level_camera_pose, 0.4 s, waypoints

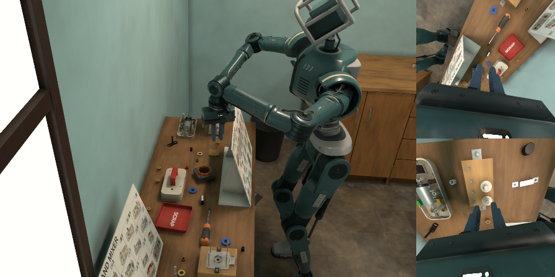R 79 1184 1905, 0 100 1, 100 0 6, 25. L 49 904 1331, 0 100 1, -97 0 -26, 16. Base. Camera 1275, 1 56 83, 100 -2 0
R520796726500600501600500506025 L512726583500600501403500474016 B500500500

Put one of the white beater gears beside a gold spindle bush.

R521801724500600501599500510025
